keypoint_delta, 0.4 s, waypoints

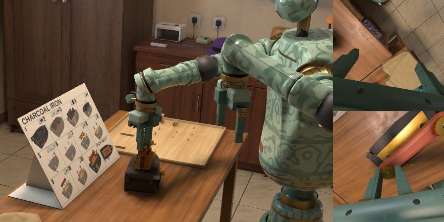R -29 696 1625, -1 100 0, 61 1 79, 25. L 197 518 1349, 1 100 1, 29 1 -96, 110. Base. Camera 1635, 2 33 94, 100 -6 0

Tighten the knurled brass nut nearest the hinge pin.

R502502502495499527504499465 L501500500
